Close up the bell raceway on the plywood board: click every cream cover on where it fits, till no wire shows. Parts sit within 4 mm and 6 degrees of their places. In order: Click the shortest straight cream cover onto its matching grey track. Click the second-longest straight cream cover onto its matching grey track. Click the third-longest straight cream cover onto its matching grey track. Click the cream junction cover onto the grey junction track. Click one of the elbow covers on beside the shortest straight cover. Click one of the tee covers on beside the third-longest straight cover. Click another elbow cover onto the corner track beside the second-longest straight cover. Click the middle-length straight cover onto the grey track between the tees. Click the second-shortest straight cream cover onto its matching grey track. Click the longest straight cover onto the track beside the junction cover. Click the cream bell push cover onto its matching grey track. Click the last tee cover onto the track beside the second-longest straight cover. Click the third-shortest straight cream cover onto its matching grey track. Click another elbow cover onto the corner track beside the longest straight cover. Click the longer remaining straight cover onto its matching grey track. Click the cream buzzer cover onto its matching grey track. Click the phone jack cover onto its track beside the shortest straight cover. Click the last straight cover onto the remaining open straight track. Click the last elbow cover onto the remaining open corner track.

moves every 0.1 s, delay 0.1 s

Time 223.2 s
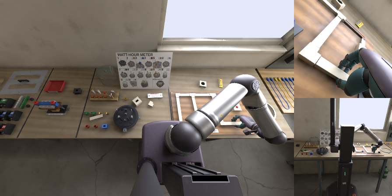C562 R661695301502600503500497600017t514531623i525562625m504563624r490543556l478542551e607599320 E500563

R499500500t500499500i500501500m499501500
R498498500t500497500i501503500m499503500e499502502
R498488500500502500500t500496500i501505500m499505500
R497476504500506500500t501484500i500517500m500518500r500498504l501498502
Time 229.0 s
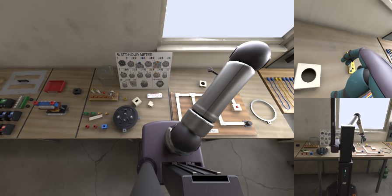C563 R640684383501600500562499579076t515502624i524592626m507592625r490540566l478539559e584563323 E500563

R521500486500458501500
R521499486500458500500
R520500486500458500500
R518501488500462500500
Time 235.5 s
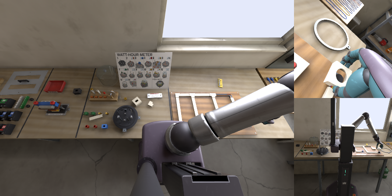C562 R684680303499600500600501506051t515514624i523580625m506580625r490542556l478541551e602558291 E500563

R503519495
hold
hold
hold
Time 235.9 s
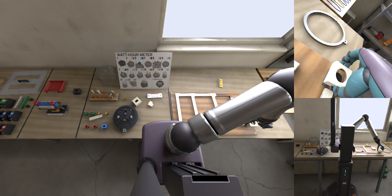C563 R686686300500600500600500500051t515514624i523580625m506580625r490542556l478541551e604564297 E500563

hold
R499504499
R499509498501500501500
R498510499
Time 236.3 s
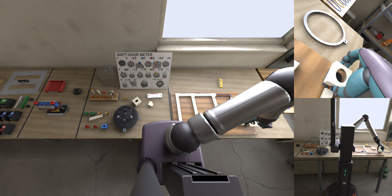C562 R686687300500600500600500499051t515514624i523580625m506580625r490542556l478541551e604565298 E500563

R497507499
R497505499
R497506500
R498508500
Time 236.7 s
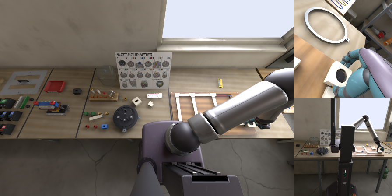C563 R685690300499600501600501500051t515514624i523580625m506580625r490542556l478541551e605567299 E500563

R499509500
R499507499
hold
hold
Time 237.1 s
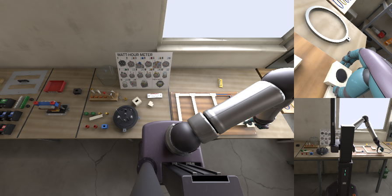C562 R685691300499600501600501500051t514514624i523579625m506580625r490542556l478541551e606569301 E500563

R499506499
hold
Rt503528494i499487499m500486497
R499507499t505544486i498478496m500479494l500500501
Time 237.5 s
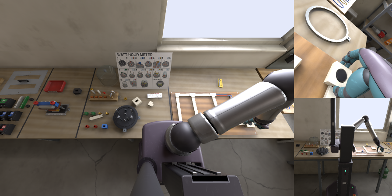C562 R685691300499600501600501500051t514514624i523579625m506580625r490542556l478541551e606568300 E500563

R499508499t506551480i498474494m499475491
R499511499t506552479i498473493m499474491
R499514499m499473491
R500517499l500501499
R499519499i498473493e500519521
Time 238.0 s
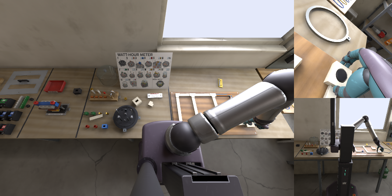C562 R685691301499600501600501500050t515514624i524579625m507579625r490543556l478541551e607569300 E500563

R499519499
hold
hold
hold
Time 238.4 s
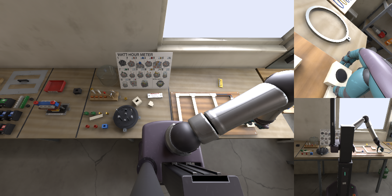C562 R686691301499600501600501500050t514514624i524578625m507578625r490543556l478542551e608569299 E500563

hold
R498520499
R498522499
R498524499
R498526498
R498527498
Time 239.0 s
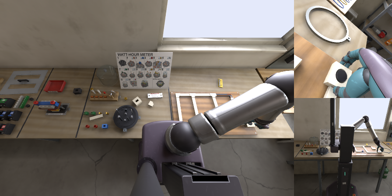C562 R686691301499600501600501500050t514513624i524577625m507578625r490543556l478542551e608569299 E500563

hold
hold
hold
R496527501
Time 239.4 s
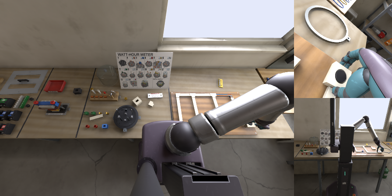C562 R687691300499600501600501500050t516511624i524576625m507576625r490543556l478542551e609569297 E500563

hold
R495525502t502543488i498482496m498482494
R495513502t500516499i499494500m499494499
R495501502t500499500i500501500m500501500
R496498500t501496500i500503500m501502500
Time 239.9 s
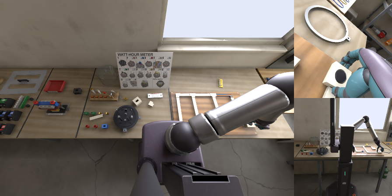C562 R687691300499600501600501500050t515511624i524577625m507577625r490543556l478542551e608568297 E500563

R497497499t501494500i500504500m501504500
R498493500t500489499i500512500m500512500r500500503l501498503
R499489500t499494500i499513500m499513500r500499504l501497505
R500487499t499499500i499507500m499507500r500498507l501497505
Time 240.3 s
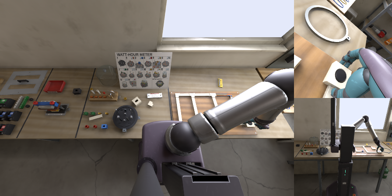C563 R685691300499600501600501500063t516505624i524583625m508583625r490543556l478542551e605567299 E500563

R499489499t499503501i499499500m499500500r500499504l501499505
R499492499t499503500r500501503
R498494500499500499500t500502500i500498500r500500502l500500503
Rr500500502l500500502
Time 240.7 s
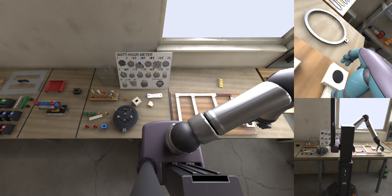C562 R685687300499600501600501500070t515504624i523589625m507589625r490541563l479539557e604565297 E500563

hold
Rr500499501
Rr500499501
hold
Rr500500501
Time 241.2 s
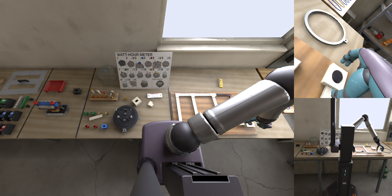C563 R684686300500600500600500500068t515505624i523588625m506588625r490540566l479539559e603564299 E500563

Rr500500501
R499500499
R499501499
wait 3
Rt500508500i500494500m500494500
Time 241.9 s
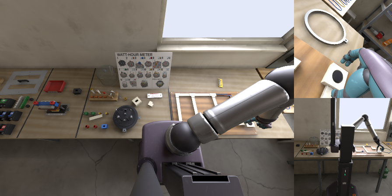C563 R684687300500600500600500500068t515505624i523588625m506588625r490540566l479539559e603565299 E500563

Rt500514500i500488500m500488500
Ri500488500m500488500
Rt500511500i500488500m500488500
Rt500503500i500498500m500498500
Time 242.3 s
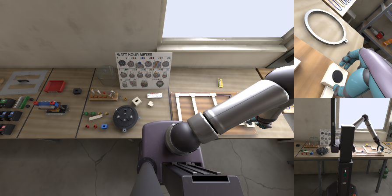C563 R684687300500600500600500500044t515518624i523577625m506577625r490540566l479539559e603565299 E500563

Rt501519496i499491498m500491497r500500498l500500498
Rt500502500i500497500m500496500r499500500l501500500
Rt500501501r500500501l500500501
Rt501511498i500493499m500494499r500500499l501500500
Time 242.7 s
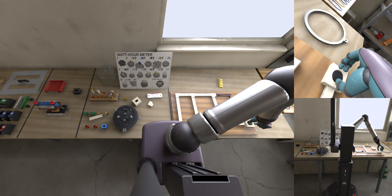C563 R684687300500600500600500500026t516528623i523569625m506569624r490540565l479539559e603565299 E500563

Rt500498500i501500500m500500501r500500501l500500501
Rt499497501
Rt499491502r500500501
hold
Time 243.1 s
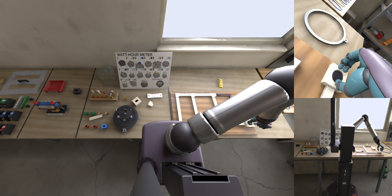C563 R684687300500600500600500500028t515526624i524569625m506569625r490540566l479539560e603565299 E500563

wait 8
R499502500
R499505500
R499509500
R499512499
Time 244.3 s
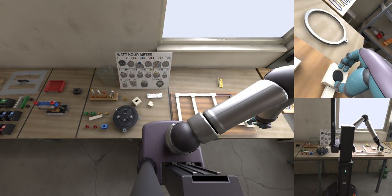C562 R684687300500600500600500500031t515524624i524570625m506569626r490540566l479539560e603565300 E500563

R499515499m500501500
R498518499
R498519499i499500500m500502500
hold
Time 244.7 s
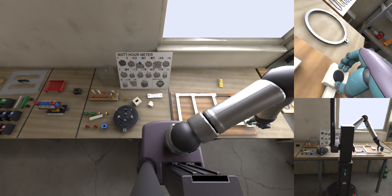C562 R686688301501600500600499500031t515523624i524570625m506569625r490540566l479539560e605567301 E500563

Rm500501500
Rt501508499i499496500m500496499r500500498l500500498
Rt502517497i499492499m500492498r500500497l501500497
R499517498499500500500t503521495i499490498m500491497r500500498l501500498
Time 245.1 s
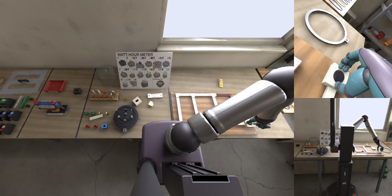C562 R686688301500600501600500500031t514523624i523570625m506569625r490540566l479539560e605567301 E500563

R498509498t502513497i500496499m500500499
R499498499t501496501i500511501m500512502r500500501l500500501
R498485500t500480502i501522502m500520502r500500502l500500502
R495473502500499500500t500475502i501522501m500518502
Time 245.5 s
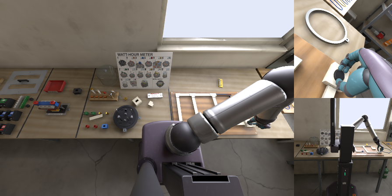C562 R685688300500600500600500500021t515530622i523565624m506568624r490540564l479539558e604566301 E500563

R479468510500497499500t500484500
R460472519500495499500i500504500m500504500e465473525
R443483529500493500500t500499500e452481552
R435492533500493500500e446490559
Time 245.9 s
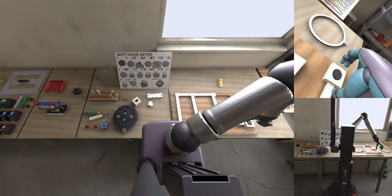C562 R678679304500600500600500503064t515508624i524587625m506585625r490540566l479539559e597558301 E500563

R431498534500493500500i500499500e441497560
R430499535500493500500
R429499535500493500500
R429499535500493500500
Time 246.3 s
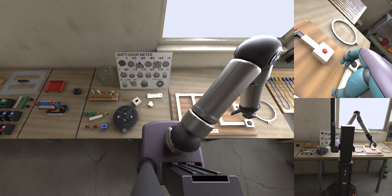C563 R655678315500600500599500511064t515507625i524586626m506586625r490540566l479539559e577555321 E500563

R428500534500492500500
R428500533500492501500e423506528
R427500531500493501500e417510523
R427500530500493500500e413512515
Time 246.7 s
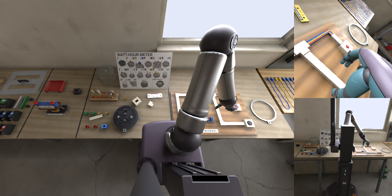C563 R631678328501600500598499520064t515507625i524586626m506586625r490540566l479539559e552556334 E500563

R426500527500493500500e412511504
R425500525500492500500e412510493
R424500522500492501500e415507482
R424500520500492501500e420504471
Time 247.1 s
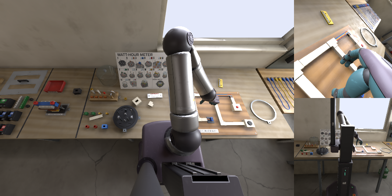C563 R605677338501600500596499528064t515507625i524586626m506586625r490540566l479539559e522560337 E500563

R424500517500493500500e427500462
R423501514500493500500e437495454
R423500512500493500500e449489448
R423500509500492501500e461484446
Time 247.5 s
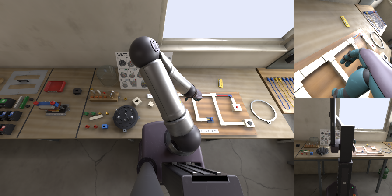C563 R578677345501600500593499537064t515507625i524586626m506586625r490540566l479539559e495561325 E500563

R423500507500492501500e474480446
R422500505499492501500e485478450
R422500503500492500500e493478455
R422500501500493500500e498480461
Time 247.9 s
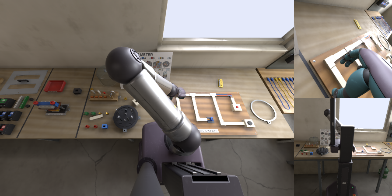C563 R551677348501600500589499545064t515507625i524586626m506586625r490540566l479539559e483555306 E500563

R423500498500493501500e503482469
R422500497500493501500e505485475
R422499497500492501500e503490480
R422500497500492501500
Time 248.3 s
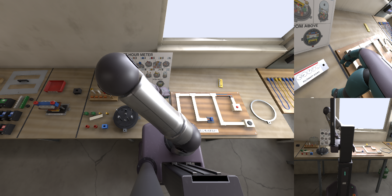C563 R523678349501600500585499553064t515507625i524586626m506586625r490540566l479539559e483549294 E500563

R423500496500493501500e500498493
R425502496499493500500e496503498
R433509497499494500500e488511500
R444517497500494501500e483518505
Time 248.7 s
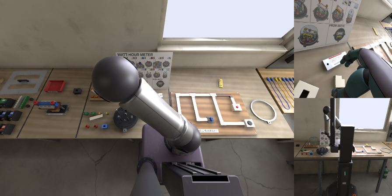C563 R496678348501600500580499560064t515507625i524586626m506586625r490540566l479539559e483547290 E500563

R462525498500495501500e482521511
R478527498500496501500e483521512
R491520499
R498510499
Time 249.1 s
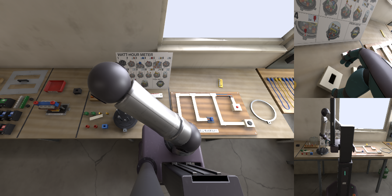C563 R480685347501600500576499565064t515507625i524586626m506586625r490540566l479539559e477554292 E500563

hold
hold
hold
hold
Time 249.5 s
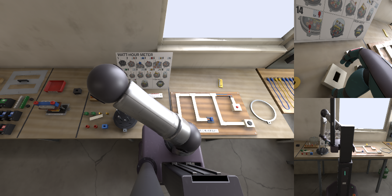C563 R479688347500600500575500566064t515507625i524586626m506586625r490540566l479539559e475556293 E500563

hold
hold
R502499499
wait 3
R502509499
R502517500
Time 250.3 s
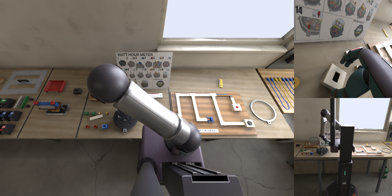C563 R479688347500600500575500566064t515507625i524586626m506586625r490540566l479539559e475556293 E500563

R501521500
R501517499
R501510499
R501504499
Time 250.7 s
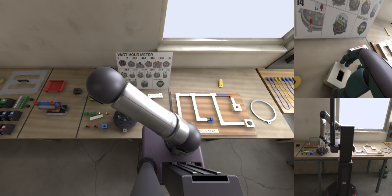C563 R480694347500600500575500566064t515507625i524586626m506586625r490540566l479539559e472561295 E500563

hold
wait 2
Rt500504500i500496500m500495500
hold
Rt500504500i500496500m500495500
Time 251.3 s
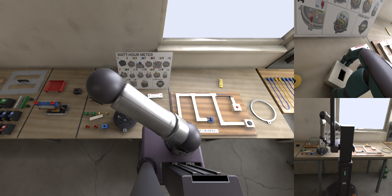C563 R480695347500600500575500566062t515508625i524585626m506585625r490540566l479539559e471562295 E500563

Rt500504500i500495500m500495500
Rt500504500i500495500m500495500
Rt500499500i500495500m500499500
Rt500505499i500499499m500498499
Rt501514498i499496499m500495498r500500497l500500498
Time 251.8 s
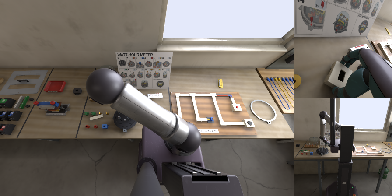C563 R480695347500600500575500566054t515511625i524579626m506579626r490540566l479539559e471562295 E500563

Rt501523497i499492499m500491498
Rt501522497i499490499m500490498r500500497l501500497
Rt501522497i499488499m499488498r500500497l501501497
Rm499487497r500500497
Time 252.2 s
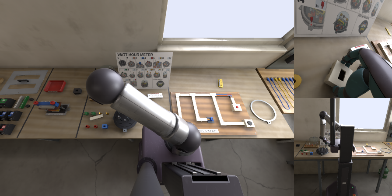C563 R480695347500600500575500566051t515513624i524580625m507580625r490540563l479539557e471562295 E500563

Rr500500497l500500498
Rr500500497l500500498
R501499499
R501498499t502523496r500501497l500501498
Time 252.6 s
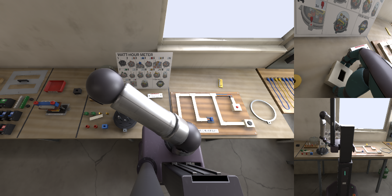C563 R480695347500600500575500566051t515513624i524579625m506579625r490540559l479540554e471562295 E500563

R502489499500499500500
R503476500500498500500e512481492
R512463503500496500500t501523496r499501499l500501498
R527455507501493500500
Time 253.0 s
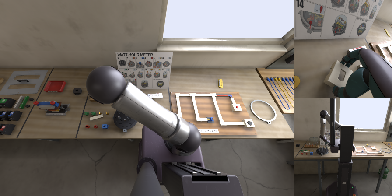C563 R480690347500600500574500567051t515513624i524579625m506579625r490541557l479541552e473559294 E500563

R546460514501491500500
R563472519500490500500r500501499e525477498
R573486523500489500500
R576494523500489500500
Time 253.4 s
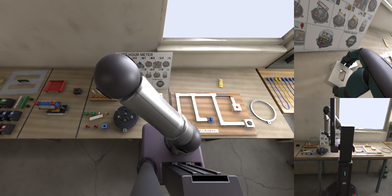C563 R496678353500600500567500575051t515513624i524579625m506579625r490542556l478541551e483548292 E500563

R574499521500490500500
R570500517499491500500e441562493
R565499516500491500500e438580501
R567496516501490500500e453585522
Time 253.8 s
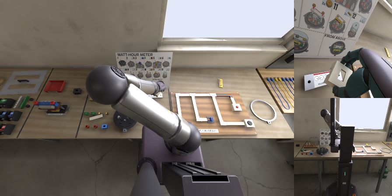C563 R522678360500600498557501582051t515513624i524579625m506579625r490542556l478541551e474556292 E500563

R573496515502489500500e478578548
R579497508502489500500
R582498499501489500500
R581499486501488500500
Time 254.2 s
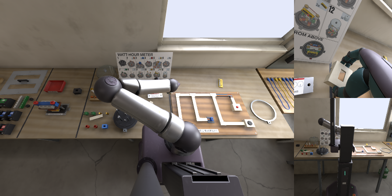C563 R548677364500600499546500589051t515513624i524579625m506579625r490542556l478541551e464583306 E500563

R578499476501488500500
R574499464501488500500
R570499456501489501500
R565500448500489501500e594525560
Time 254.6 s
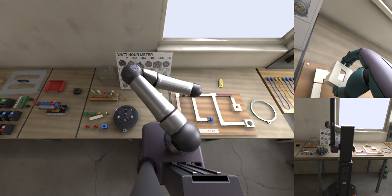C563 R575677355501600500533500594051t515513624i524579625m506579625r490542556l478541551e482597334 E500563

R561500443500489501500e603526549
R558500439500488500500e609526537
R556500437500488500500e619510522
R555500437500489500500e623485506
